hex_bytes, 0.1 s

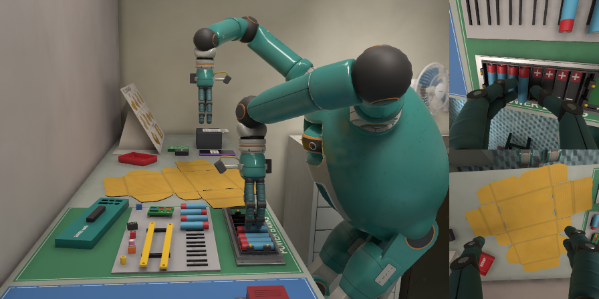R -61 176 1285, 0 100 0, 10 0 -99, 126, tips 0 -75 146, 12 74 147, -12 74 147. L 69 339 831, 2 98 -20, -10 20 98, 21, tips 0 20 146, 12 -19 147, -12 -19 146. Base. Camera 386, 1 22 98, 100 -3 0

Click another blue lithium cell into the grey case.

8008008008008008000008008008008008008008008008008008237E170A7FF801D34800800800800800800800800800800800800
